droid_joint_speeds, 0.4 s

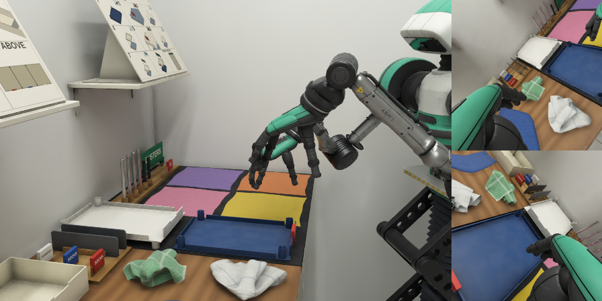R joints 39 19 -37 116 15 -99 38, 493 -62 148, 1 -1 -100, 100 9 1, 96, tips 15 -12 123, 21 102 125, 4 106 125, -12 107 122, -28 103 103. L joints 61 45 -18 90 72 -96 -17, 553 288 300, 0 -1 -100, -76 64 0, 96, tips 15 12 123, 21 -106 124, 4 -106 125, -13 -107 122, -28 -104 102. Torso joints 269. Base. Camera 784 1127 556, -12 -96 -25, -99 13 0

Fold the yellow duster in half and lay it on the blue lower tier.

[0.00, 0.00, 0.00, 0.02, 0.00, -0.01, 0.00, 0.00, 0.000, 0.000, 0.000, 0.000, 0.000, 0.000, 0.000, 0.000, 0.000, 0.000, 0.000, 0.000, 0.000, 0.002, -0.003, -0.01, 0.01, 0.01, 0.02, 0.01, 0.00, 0.01, 0.00, 0.000, 0.000, 0.000, 0.000, 0.000, 0.000, 0.000, 0.000, 0.000, 0.000, 0.000, 0.000, 0.000, 0.000, 0.000, 0.000, 0.109, -0.001, -0.069]
